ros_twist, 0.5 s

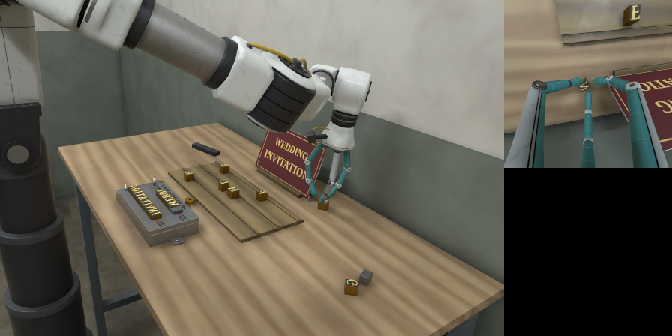R 663 -106 38, -6 14 -99, 59 80 8, 26, tips 0 -20 200, 16 9 200, -18 11 200. Base. Camera -24 -812 529, 51 76 -40, 84 -54 3

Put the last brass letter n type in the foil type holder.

twist: {linear: {x: 0.022, y: -0.002, z: 0.005}, angular: {x: -0.21, y: -0.18, z: 0.92}}
gripper: {position: 0.034}
thumb: {thumb_x: 0.000, thumb_y: -0.003, thumb_z: 0.000}
index: {index_x: 0.004, index_y: 0.002, index_z: 0.000}
middle: {middle_x: -0.003, middle_y: 0.001, middle_z: -0.001}
cmd_vel: {linear: {x: 0.000, y: 0.000}, angular: {z: 0.000}}
